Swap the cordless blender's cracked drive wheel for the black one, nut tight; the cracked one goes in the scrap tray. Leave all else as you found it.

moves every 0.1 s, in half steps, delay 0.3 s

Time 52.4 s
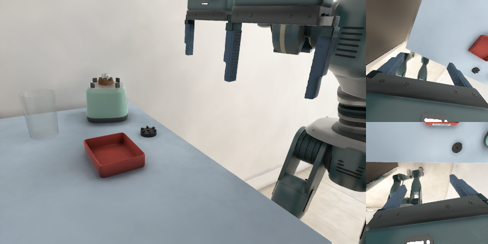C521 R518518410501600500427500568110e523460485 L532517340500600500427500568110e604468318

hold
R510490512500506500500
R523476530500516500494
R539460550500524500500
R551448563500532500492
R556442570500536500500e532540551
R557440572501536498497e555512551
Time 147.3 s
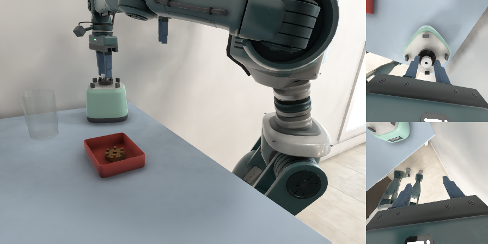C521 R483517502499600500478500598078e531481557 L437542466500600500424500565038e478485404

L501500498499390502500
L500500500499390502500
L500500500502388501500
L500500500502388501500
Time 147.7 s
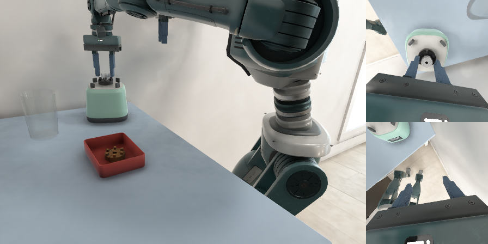C521 R483517502499600500478500598078e531481557 L437542466500600499401500487038e478484404

L500500500499388502500
L502500501499388502500
L500500500500390500500
L498500499500388500500e504486505
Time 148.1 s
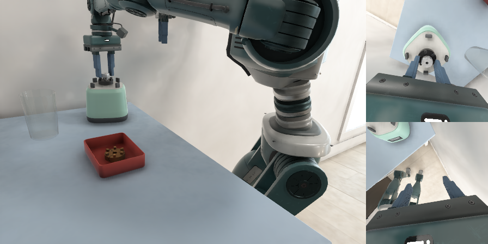C521 R483517502499600500478500598078e531481557 L437542466500600500443500418038e478483403

L500500500500388500500
L500500500500390500500
L500500500500388500500
L500500500499390502500
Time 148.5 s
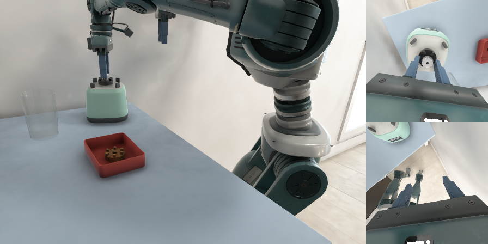C521 R483517502499600500478500598078e531481557 L437542466500600500522500402038e478481404

L500500500499390502500
L500500500500388500500
L500498500500388500500
L500500500500396500500
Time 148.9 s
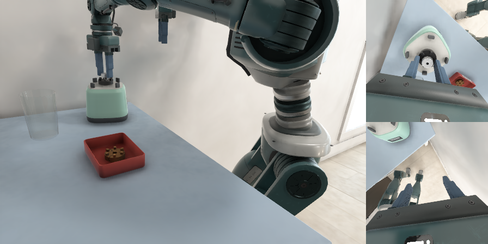C521 R483517502499600500478500598078e531481557 L437542466500600500586500450038e479479404

L500500500500434500500
L500500500500476500500
hold
L500500500500500500462
